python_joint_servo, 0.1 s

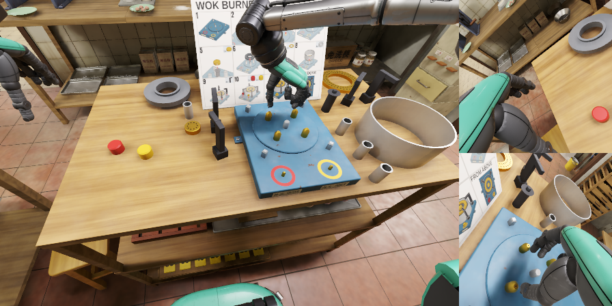R joints 119 29 -121 82 89 -102 141, 558 -239 96, -1 1 -100, -10 -100 -1, 50, tips 14 15 125, 24 80 125, 6 80 125, -10 41 63, -22 40 56. L joints 100 72 -78 111 71 -73 41, 542 298 178, 0 0 -100, -100 -1 0, 96, tips 15 12 123, 21 -106 124, 4 -106 125, -13 -107 122, -28 -104 102. Torso joints 220. Base. Head -10 42. Camera 147 -14 424, 61 -13 -78, -17 -99 3
right.servo_j([2.080, 0.503, -2.106, 1.426, 1.552, -1.787, 2.464])
right.gripper.move(0.050)
right.move_thumb(0.014, 0.015, 0.125)
right.move_index(0.024, 0.080, 0.125)
right.move_middle(0.006, 0.080, 0.125)
right.move_ring(-0.010, 0.041, 0.063)
right.move_little(-0.022, 0.040, 0.056)
left.servo_j([1.739, 1.263, -1.363, 1.934, 1.243, -1.277, 0.715])
left.gripper.move(0.096)
left.move_thumb(0.015, 0.012, 0.123)
left.move_index(0.021, -0.106, 0.124)
left.move_middle(0.004, -0.106, 0.125)
left.move_ring(-0.013, -0.107, 0.122)
left.move_little(-0.028, -0.104, 0.102)
torso.move(0.220)
base.move(0.000, 0.000, 0.000)
head.move(-0.171, 0.741)

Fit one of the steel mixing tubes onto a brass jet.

right.servo_j([2.155, 0.689, -2.145, 1.660, 1.375, -1.658, 2.225])
right.gripper.move(0.058)
right.move_thumb(0.015, 0.011, 0.125)
right.move_index(0.024, 0.083, 0.126)
right.move_middle(0.006, 0.083, 0.125)
right.move_ring(-0.010, 0.041, 0.065)
right.move_little(-0.022, 0.040, 0.058)
left.servo_j([1.740, 1.263, -1.363, 1.935, 1.242, -1.278, 0.716])
